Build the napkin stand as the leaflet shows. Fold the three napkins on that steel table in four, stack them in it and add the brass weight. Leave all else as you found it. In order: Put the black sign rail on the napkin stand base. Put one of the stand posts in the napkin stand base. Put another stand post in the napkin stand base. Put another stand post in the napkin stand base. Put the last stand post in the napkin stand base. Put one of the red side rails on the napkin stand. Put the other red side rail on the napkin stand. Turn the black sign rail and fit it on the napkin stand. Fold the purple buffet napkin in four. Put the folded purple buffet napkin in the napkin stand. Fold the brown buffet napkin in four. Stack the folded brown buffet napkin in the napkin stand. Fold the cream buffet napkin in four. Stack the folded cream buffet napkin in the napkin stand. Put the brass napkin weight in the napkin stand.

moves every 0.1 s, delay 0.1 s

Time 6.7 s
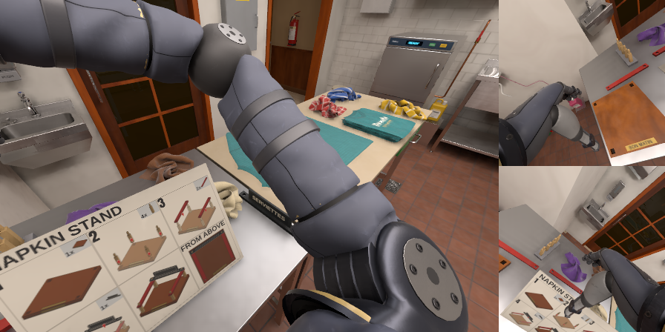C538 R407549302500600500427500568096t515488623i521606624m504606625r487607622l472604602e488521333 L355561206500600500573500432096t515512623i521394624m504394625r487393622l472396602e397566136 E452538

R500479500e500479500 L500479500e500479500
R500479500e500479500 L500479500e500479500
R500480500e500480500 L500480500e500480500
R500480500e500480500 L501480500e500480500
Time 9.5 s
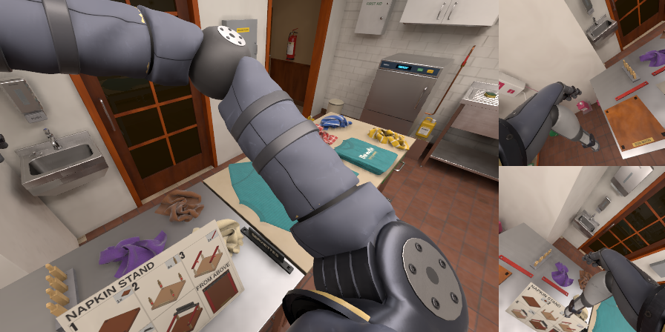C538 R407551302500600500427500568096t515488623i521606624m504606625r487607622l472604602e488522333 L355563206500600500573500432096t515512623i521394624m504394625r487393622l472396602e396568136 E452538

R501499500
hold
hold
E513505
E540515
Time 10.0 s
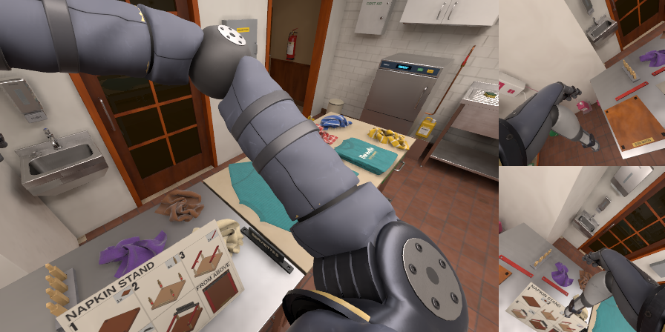C538 R407550302500600500427500568096t515488623i521606624m504606625r487607622l472604602e488522333 L355562206500600500573500432096t515512623i521394624m504394625r487393622l472396602e396568136 E452538

E574527
E605539
E626547
E632549
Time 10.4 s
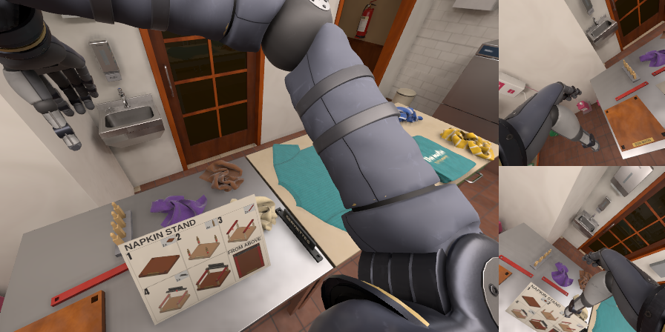C545 R434548327500600500452500588096t515488623i521606624m504606625r487607622l472604602e521519332 L354560253500600500548500412096t515512623i521394624m504394625r487393622l472396602e372566173 E471545

E621545
E596536
E560523
hold
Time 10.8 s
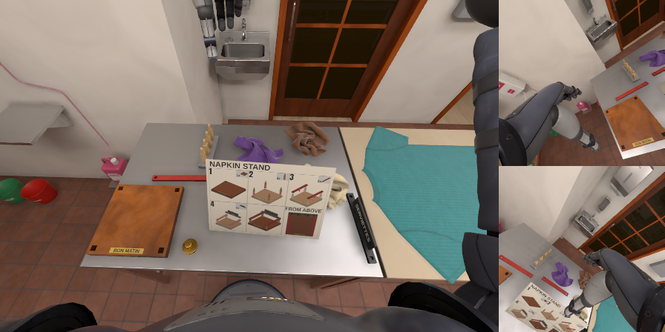C556 R488545347500600500499500600096t515488623i521606624m504606625r487607622l472604602e566516310 L382557320500600500501500400096t515512623i521394624m504394625r487393622l472396602e359562242 E499556

hold
hold
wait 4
Rr500499500
Ri501500500m501500500r500482501l500495503
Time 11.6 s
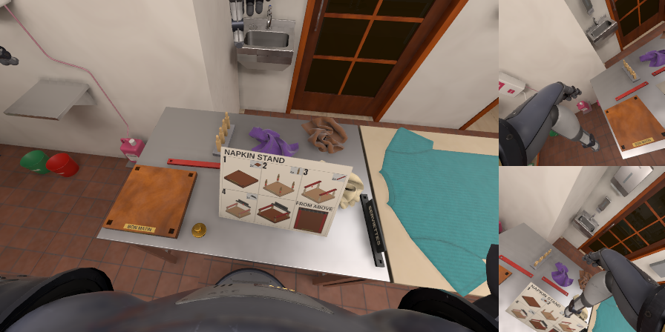C557 R495544348500600500506500600096t515488623i521606624m504606625r487607622l472604602e571516305 L388556327500600500494500400096t515512623i521394624m504394625r487393622l472396602e360562251 E503557

Ri502500500r501452490l503467506
Ri502500500m502500500r502438461l507440489
Rr502457449l507443460
Rr501483462l502471455
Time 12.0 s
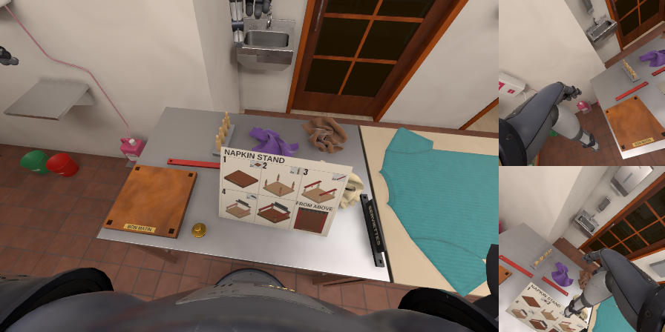C557 R495544348500600500506500600096t515488623i523605624m506606625r489547597l477554601e571516305 L388556327500600500494500400096t515512623i521394624m504394625r487393622l472396602e360562251 E503557

Rr501498481l500496471
Rl500501489
R501500500t500503501i500494501m500497500r500500495l501500495
R509504498500503500500t500511501i500485501m500488500r500500498
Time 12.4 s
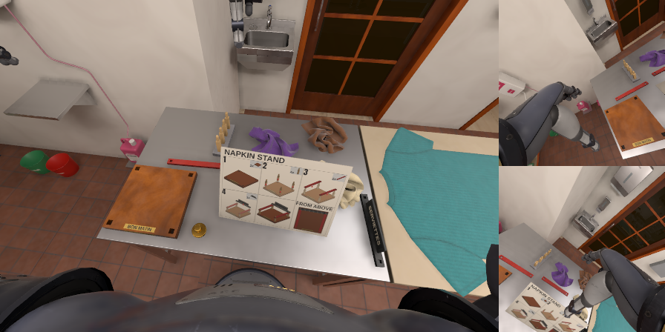C557 R495544348500600500506500600096t515488623i523605624m506606625r490540568l478539561e571516305 L388556327500600500494500400096t515512623i521394624m504394625r487393622l472396602e360562251 E503557

R519509495500506500500t500511501i501486501m500488500l501500499
R530515491500510500500t500513500i501489500m500488500
R540520489500513500500t500511500i500489500m500488500
R545522488500514500500t500512500i500490500m500488500e535499487
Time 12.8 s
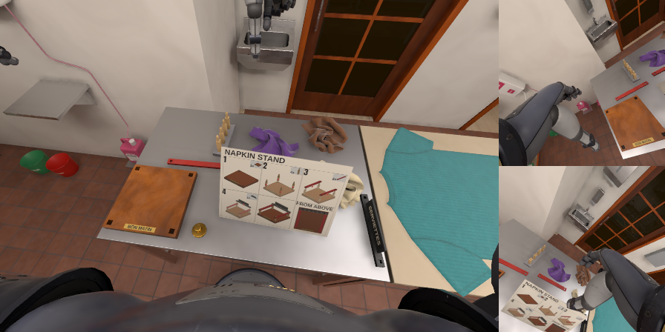C557 R505549345500600500517500599073t515502624i524588626m506592625r490540566l479539560e577517304 L388556327500600500494500400096t515512623i521394624m504394625r487393622l472396602e360562251 E503557

R545522488500514500500t500506500i500496500m500494500e534497484
R544521487500514500500t500504500i500497500m500495500e532501484
R543522487499514500500t500504500e530499481
R543522488499514500500t500505500i500496500r500500499l500500499e529500480
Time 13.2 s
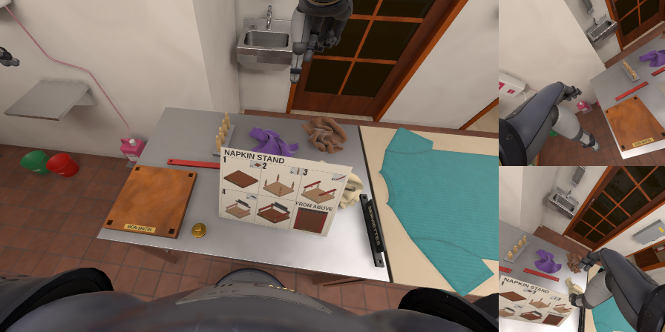C557 R524560340499600501538500593056t515511624i524581626m506582625r490540566l479539560e592518298 L388556327500600500494500400096t515512623i521394624m504394625r487393622l472396602e360562251 E503557

R543522488499514499500t500501500i500499500l500501500e528507484
R544522488500514499500t500501500l500501500e528512485
R544522488500514500500i500501500l500500501e527508480
R544523488499514500500e525504476
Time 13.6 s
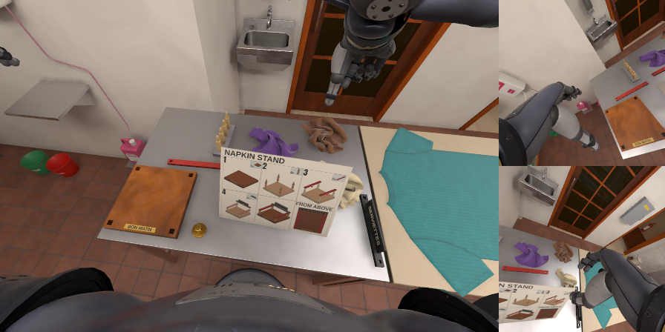C557 R541568335500600501554500584051t515513624i524579626m506580625r490540566l479540559e605521290 L388557327500600500494500400096t515512623i521394624m504394625r487393622l472396602e360562251 E503557

R543521488499514500500e525508477
R543521487500514499500r500500501e525515479
R543522488500515499500e525518479
R544523488500515500500e524520477
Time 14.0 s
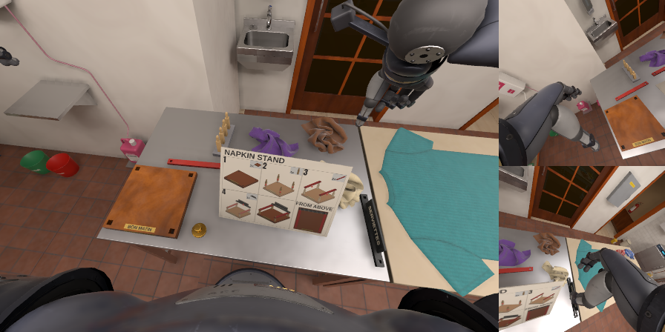C557 R562579329500600500573500569051t515514624i524579626m506580625r490540566l479539560e616525280 L388556327500600500494500400096t515512623i521394624m504394625r487393622l472396602e360562251 E503557

R544523488500514500500e523522475
R544523488500514499500e521521474
R543522487500514499500
R543521487499514500500
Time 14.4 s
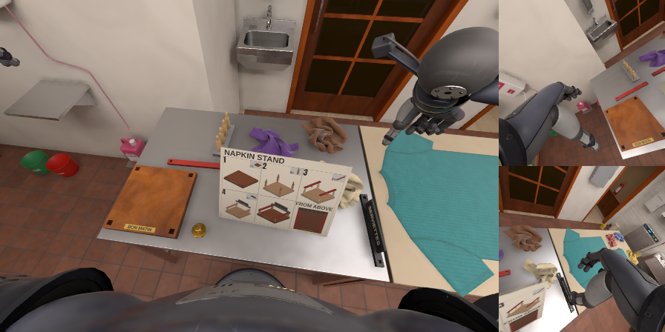C557 R581589323500600500586500551051t515514624i524579626m506580625r490540566l479539560e626534269 L388557327500600500494500400096t515512623i521394624m504394625r487393622l472396602e360562251 E503557

R543522488499514500500
R541526488500515499500
R537530487500515499500
R530536486500515500500
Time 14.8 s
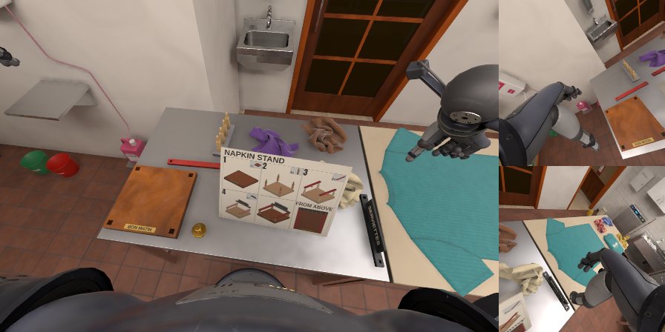C557 R599600318500600500595500531051t515514624i524579626m506580625r490540566l479539560e633544256 L388557327500600500494500400096t515512623i521394624m504394625r487393622l472396602e360562251 E503557

R523541485500516500500
R519543484500516499500
R517544485500516499500
R515545486500515500500
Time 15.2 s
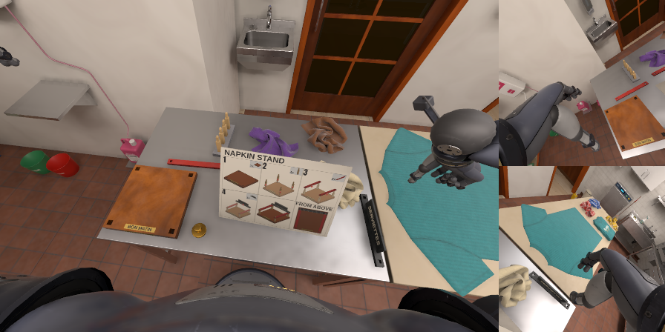C557 R609618311500600500600500508051t515514624i524579626m506580625r490540566l479539560e635551250 L388557327500600500494500400096t515512623i521394624m504394625r487393622l472396602e360562251 E503557

R513546488500515500500
R509548491500510500500
R505549495
R502550497e495515516
